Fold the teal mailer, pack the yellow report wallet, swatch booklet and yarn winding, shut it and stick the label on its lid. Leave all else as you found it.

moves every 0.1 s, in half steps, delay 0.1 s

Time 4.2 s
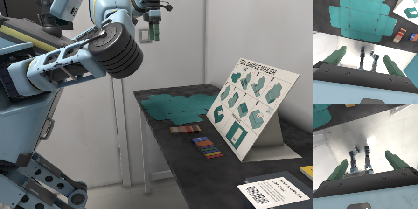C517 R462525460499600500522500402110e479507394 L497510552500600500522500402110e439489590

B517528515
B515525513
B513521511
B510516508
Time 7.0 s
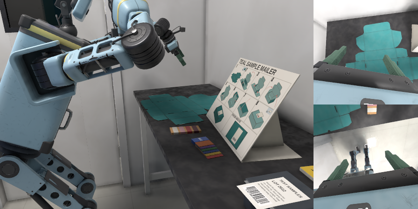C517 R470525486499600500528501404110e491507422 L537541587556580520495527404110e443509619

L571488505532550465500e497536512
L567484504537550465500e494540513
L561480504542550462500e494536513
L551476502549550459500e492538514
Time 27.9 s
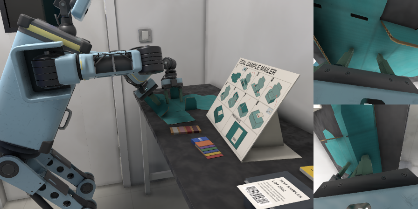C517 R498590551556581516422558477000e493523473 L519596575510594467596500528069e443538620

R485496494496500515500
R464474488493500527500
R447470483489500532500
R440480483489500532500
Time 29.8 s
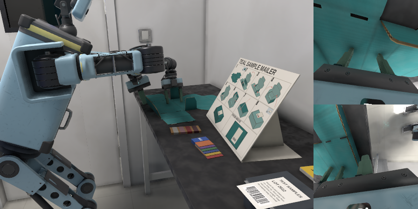C517 R480586546524597507407525473000e494522471 L519596575509594467596500528069e443538620

R504506449517498519540
R506506435523498523540
R503506438522496525540
R503506438522496525540
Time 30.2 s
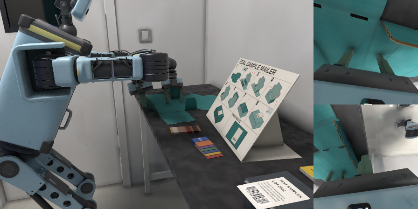C517 R480587534508597522404514474013e497528448 L519596575509594467596500528069e443538620

R503506438521496522535
R503506437521496522500
R508504442521496522500
R527496464512498516500
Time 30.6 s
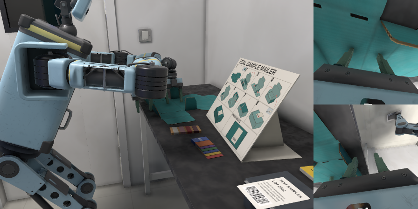C517 R481588522493593536404503473048e495533429 L519596575509594467596500528069e443538620

R546488490
R552486516
R547486532500500500500e512486532
R535488545
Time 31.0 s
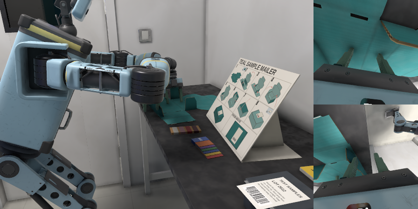C517 R490586521488591539404500472048e493534422 L519596574509594467596500528069e443538620

R522492556
R504496561
R490502557501500498460
R490512545501500498460
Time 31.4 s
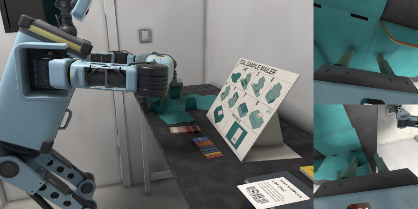C517 R493584533488591539404500472048e496532433 L519596574509594467596500528069e443538620

R500520531500500500460
R506514524500500500470
R504506522
R496502515
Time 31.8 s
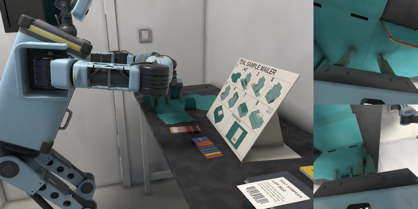C517 R493586539490592539404501473006e497534440 L519596574509594467596500528070e443538620

R497502512501498502526
hold
hold
hold
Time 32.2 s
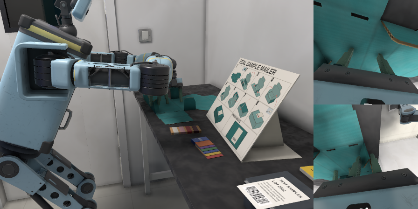C517 R492586541489592539404500473032e497534442 L519596575509594467596500527070e443538620

R499498498
R490484491
R482466483
R484454477
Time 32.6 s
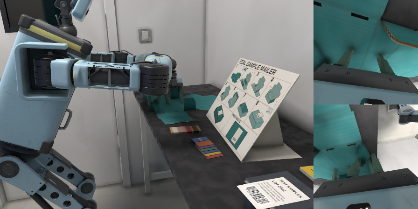C517 R491584539489591539404500472032e497533441 L519596575509594467596500528070e443538620

R490454476
R495470486
hold
hold
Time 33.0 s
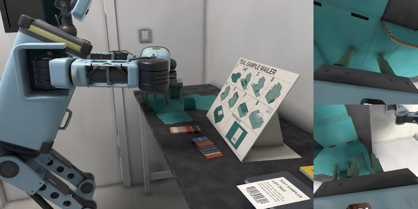C517 R488576535489591539404500472032e497529437 L519596575509594467596500528070e443538620

hold
hold
R517496513495474488540 L497474512500500500478
R532492526489448474540e505472555 L491436525
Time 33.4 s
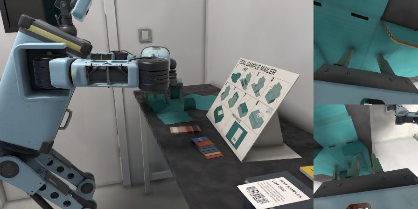C517 R489576536489592538405501470032e497529437 L519596575509594467596501527070e443538620

R537488531486438469540e503464565 L480414534e476452535
R535490530484438469540 L462424533
R536492529485438471532 L441444533
R536500529485438471516 L422466534
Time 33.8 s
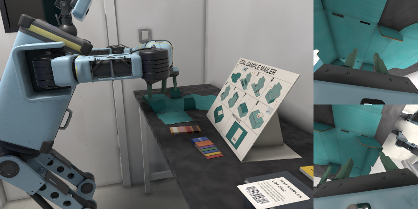C517 R497574542496597525430514430085e497523450 L513580581509594467596500528048e438530627

R531504529486436477500 L413474536
R524508527484432483500 L409476537
R519514522485432487500 L407478535
R519520522484434489500 L408480533
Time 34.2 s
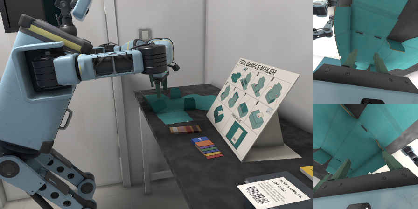C517 R503575548501599513474513404094e496520463 L494574589510594467596500528048e422528639

R517524519482434491500 L410486527
R514528518484436491500 L410496519498500501500
R512548516490454493500 L411514500492500500500e411500527
R509566511495476496500 L412530482488500497500
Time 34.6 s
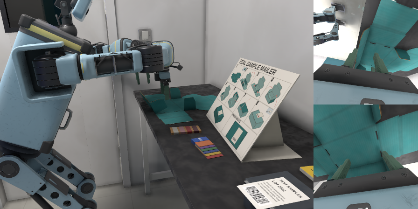C517 R507581552504600503521502402094e493522473 L475572594510594466596500528048e404527648

R507570506 L414538474488500497500
R503562503501498498500 L420538474490500497500
R500550500 L451524482492500500500
R500536500 L481508493
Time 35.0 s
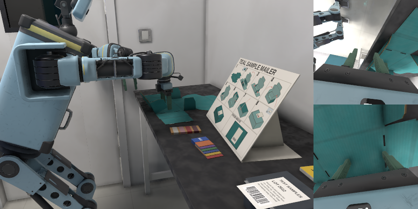C517 R508595553505600502528500404094e492529477 L457579589513590459596500528048e385529651

R500520500
hold
hold
hold
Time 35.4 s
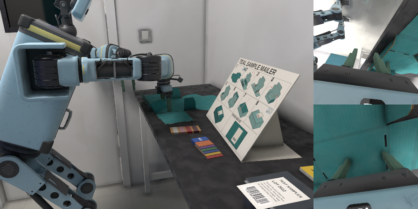C517 R507597554505600502528500404094e492530477 L456579588512590458596500528048e383529651

L504500501
L505500504
hold
L503502503
hold
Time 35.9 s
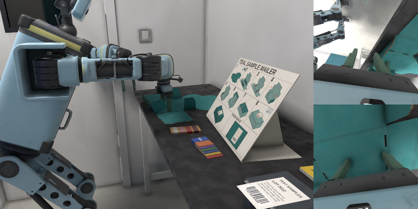C517 R507597554505600502528500404094e492530477 L456579589512590458596500528048e384529651

hold
R502518499498500499500 L515532506494502498500
L527558514490504497500
L539540523492504498500
L549504526
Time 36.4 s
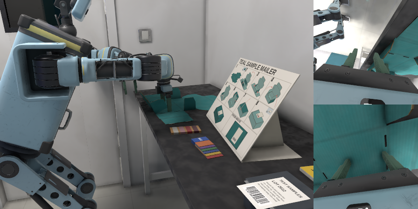C517 R507597554505600502528500404094e492531477 L459586590512588454596501527048e385531651

L554488515e543494495
R502520499496500499500 L558486500e554496492
L555488482
L547492465
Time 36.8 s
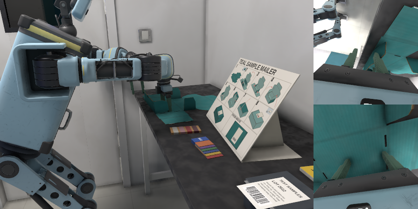C517 R507597554505600502528500404094e492531478 L470585593512588453597501526048e393532650

L535496449
L523502446501500498460
L516512457500500500460
L516520471500500500460
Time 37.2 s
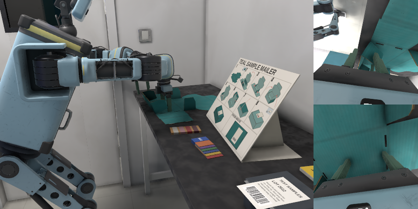C517 R507597554505600502528500404094e492531478 L477584584512588454597500526040e403533648

L518516480
L517508484
L505506481
L501506482497504503525
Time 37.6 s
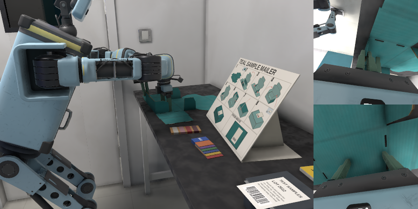C517 R507596554505600501529500404093e492531477 L481586581514588455596499528006e408534646

R500520500
hold
hold
L499498504
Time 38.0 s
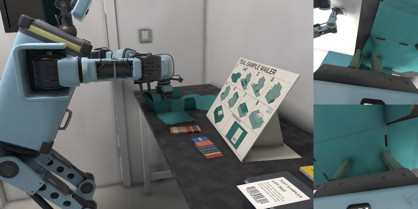C517 R508597553505600502529500404093e492531477 L481586578513588454596500526032e409535645

L486482505
L475464508
L474454511
L485454517502500501540
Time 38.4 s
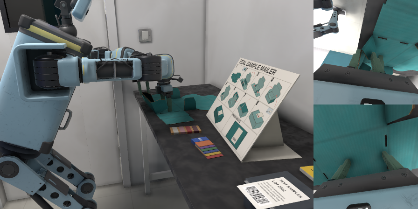C517 R508597553505600502529500404093e492531477 L478582579512588454597500526031e407533646

L527468528509500505540e525476492
L570484538520502510540
L590492542525502513540
L592494544525500513540
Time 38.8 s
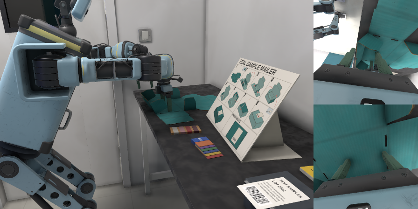C517 R508597553505600502529500404093e492531477 L482575584510591460597501526069e411528645

L592494544524500511527
L593498540522500510500
L594504534512500508500
L592514528505500505500
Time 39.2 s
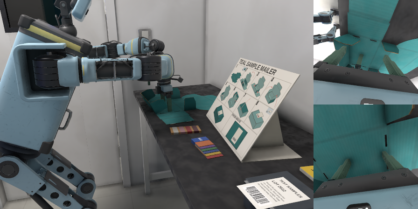C517 R508597553505600502529500404093e492531477 L502573593501597476596506526110e430525634

L575530523501500504500
L553550517
L526570509499500502500
L505578504
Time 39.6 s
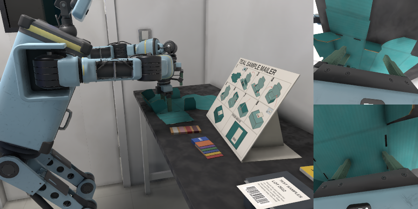C517 R508597553505600502529500404093e492531477 L517578598497597478596509526110e443527621

L499560502
L500530500
L502512501
hold
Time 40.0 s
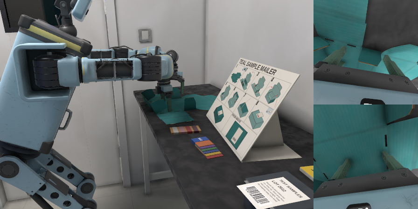C517 R508597553505600502529500404093e492531477 L518590598496597477596510526110e444532620

hold
hold
L494508500500498500500e491494510
L486510498500496500500
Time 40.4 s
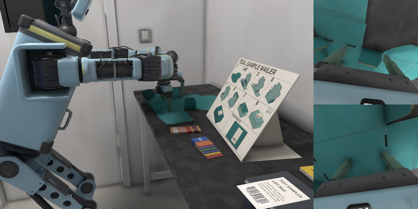C517 R508597553505600502529500404093e492531477 L517590598497597478596509526110e443532620

L486492498499496502500
L488470497499498504500
L483458493498500508500
L473458493497500512500
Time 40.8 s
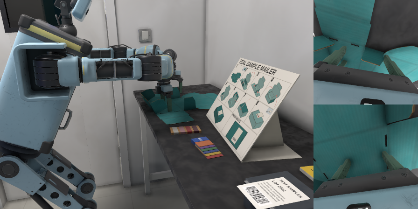C517 R507597553505600502529500404093e492530477 L515587597496597477595510528110e441530623

L465460490497502512500
L458466488497502512500
L454476487
L450484486499500504500
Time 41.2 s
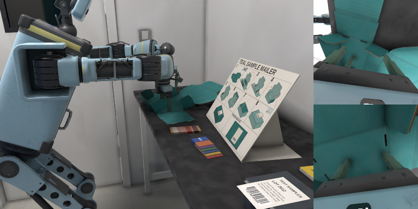C517 R507597554505600502529500404094e492531478 L508578595491597476595516528110e439526626

L448494486500500500500
L450502486500500500500
L456508488
L461512489498500508500
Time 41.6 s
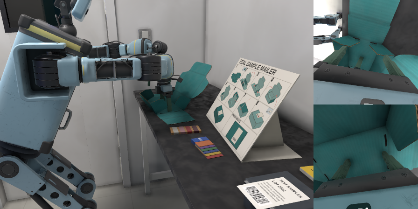C517 R507597554505600502529500404094e492531478 L497576592494597477595513528110e431525633

L474512495
hold
hold
hold
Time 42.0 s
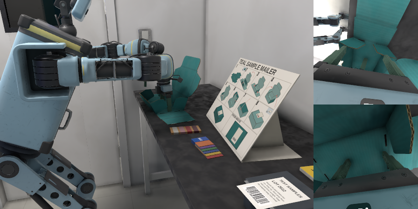C517 R507597554505600502529500404094e492531478 L493576591492597476595514528110e428526636

L494508498
L487506496499498504500
L480510497
L476516496499498502500
